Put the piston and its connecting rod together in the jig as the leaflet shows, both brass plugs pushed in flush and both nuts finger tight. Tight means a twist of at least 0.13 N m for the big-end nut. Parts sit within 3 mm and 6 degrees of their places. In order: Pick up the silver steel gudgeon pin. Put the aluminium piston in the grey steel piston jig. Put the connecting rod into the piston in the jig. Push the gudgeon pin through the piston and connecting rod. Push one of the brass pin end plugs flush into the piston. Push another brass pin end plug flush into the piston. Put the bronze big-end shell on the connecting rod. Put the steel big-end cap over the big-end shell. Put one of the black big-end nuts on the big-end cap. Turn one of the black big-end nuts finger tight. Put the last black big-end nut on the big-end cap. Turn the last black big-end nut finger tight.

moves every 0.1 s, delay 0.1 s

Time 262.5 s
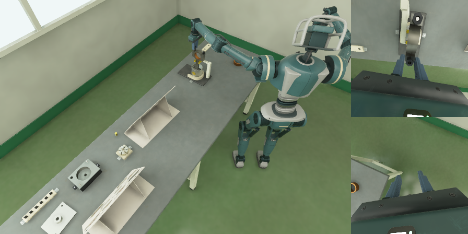C553 R782772670500593537600501497044e800746581 L535784628502600497443499418026e569724563

L500500500499447501500e500499499
L500500500499446500500
L500501500499445500500
L500500500499446500500
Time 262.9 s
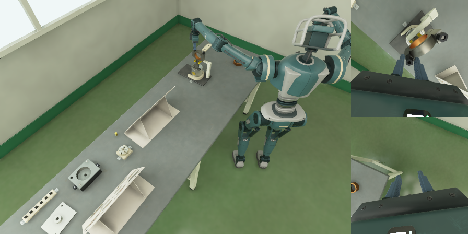C553 R782772670500593537600501497044e800746581 L535784628502600497518497402026e569723563

L500500500499446500500
L500500500500446501500
L500500500499447501500
L500499500499446500500
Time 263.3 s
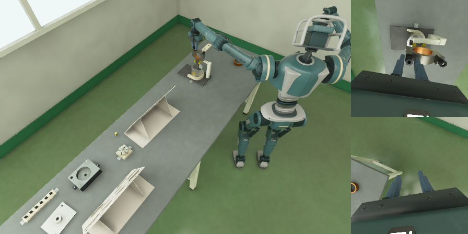C553 R782773670500593537600501497044e800746581 L535784628501600498582497443026e570721564

L500500500499446500500e501499501
L500500500499447500500
L500500500499446500500
L500500500499446501500
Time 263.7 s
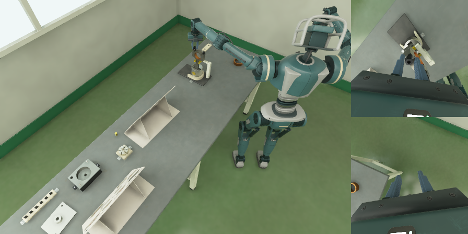C553 R782773670500593537600501497044e800746581 L535784628502600497600498509026e570721564

L500500500499446501500
L500500500499446500500
L500500500499446500500
L500500500499447501500
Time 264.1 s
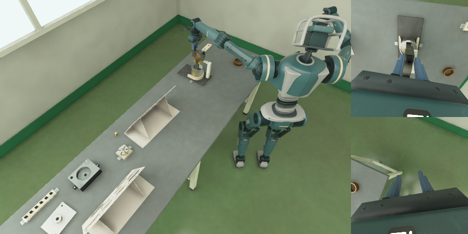C553 R782773670500593537600501497044e800746581 L535784628502600497556501583026e572719566

L500500500499446501500
L500500500499446500500e502499501
L500500501500446500500
L499500500499446500500
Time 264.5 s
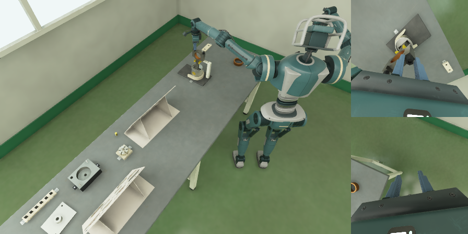C553 R782773670500593537600501497044e800746581 L535784628502600498481503598026e573717566

L500499500499446500500
L500500500499447500500
L500500500499450500486
L500500500499465500500
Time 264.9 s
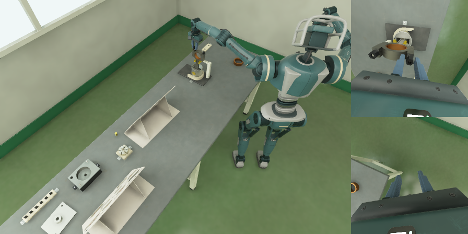C553 R782773670500593537600501497044e800746581 L535784628502600498417503556026e575716568

L500500500500482500500
L501500500500494500500
L501500499500503500500
L501500499500523500500
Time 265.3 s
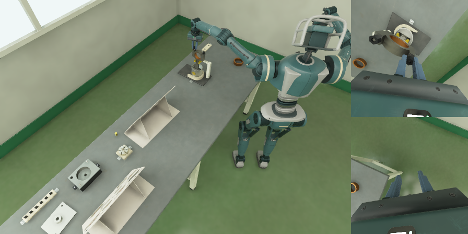C553 R782772670500593537600501497044e800746581 L535784628501600498406502534017e576715568

L501500499500543499500
L501500499500553499500
L501500500500555499500
L501500500501555499500
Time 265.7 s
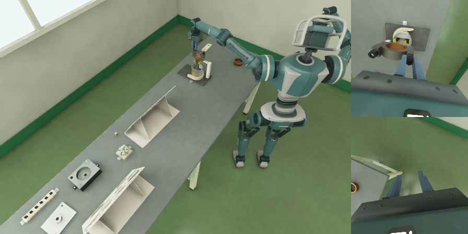C553 R782773670500593537600501497044e800746581 L535784628501600498435503576017e575716567

L501500499501555499500
L501500499501555499500
L501500499500555500500
L501500499500555500500
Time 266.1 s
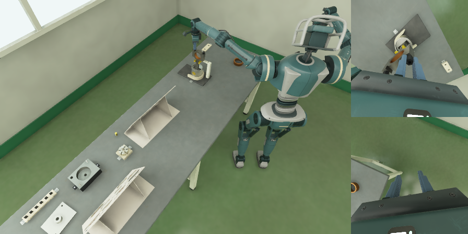C553 R782773670500593537600501497044e800746581 L535784628502600498510502600017e573718566

L501500500501555500500
L501500500501555499500
L501500500501555499500
L501501500501555499500
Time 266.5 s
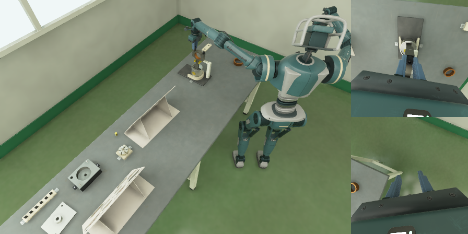C553 R782773670500593537600501497044e800746581 L535784628501600497584501554017e571720565

L501501500501555499500e495507496
L501501500501555499500
L501501500501555498500
L501501500501555498500
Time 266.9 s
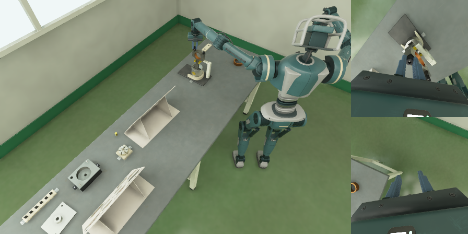C553 R782772670500593537600501497044e800746581 L535784628501600497597499477017e570722564

L501501500501555499500
L501501499501555499500
L501501499500555499500
L501501499500555499500
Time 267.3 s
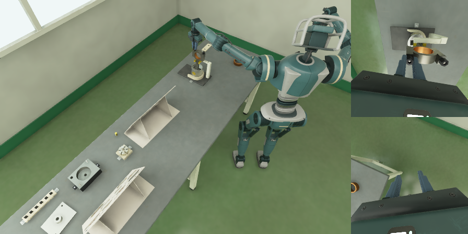C553 R782773670500593537600501497044e800746581 L535784628501600498559498419017e569723563

L502501499500555499500
L502501499500555499500
L501501499500555499500
L501501499500555499500
